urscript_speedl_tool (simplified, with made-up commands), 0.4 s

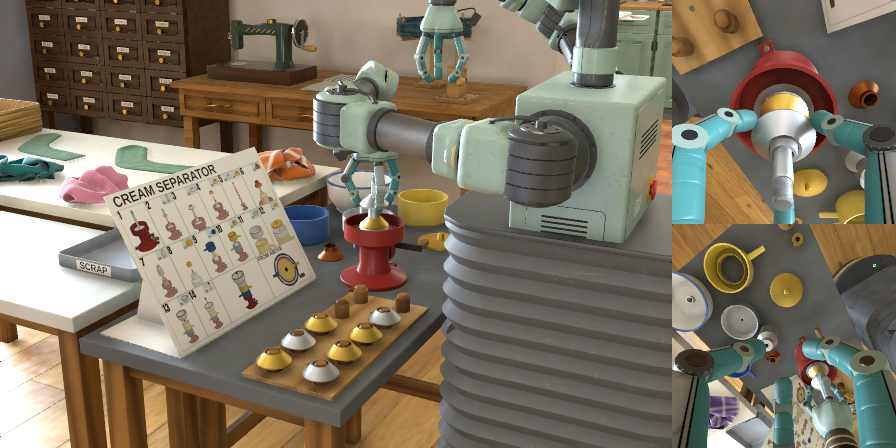R 225 294 1904, 0 100 0, -1 0 -100, 39, tips 0 -28 146, 24 14 146, -24 14 146. L 76 516 1689, 0 100 0, -93 0 36, 55, tips 0 35 146, 31 -18 146, -30 -17 146. Base. Camera 675, 0 32 95, 100 0 0

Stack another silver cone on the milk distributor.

right: speedl(in_tool([0.000, 0.000, 0.000, 0.00, 0.00, 0.00]), a=5)
right: rq_move(183)
right: set_thumb([0.000, 0.000, 0.000])
right: set_index([0.000, 0.000, 0.000])
right: set_middle([0.000, 0.000, 0.000])
left: speedl(in_tool([0.001, 0.000, 0.057, 0.00, 0.00, 0.00]), a=5)
left: rq_move(183)
left: set_thumb([0.000, 0.000, 0.000])
left: set_index([0.000, 0.000, 0.000])
left: set_middle([0.000, 0.000, 0.000])
set_base([0.000, 0.000, 0.000])
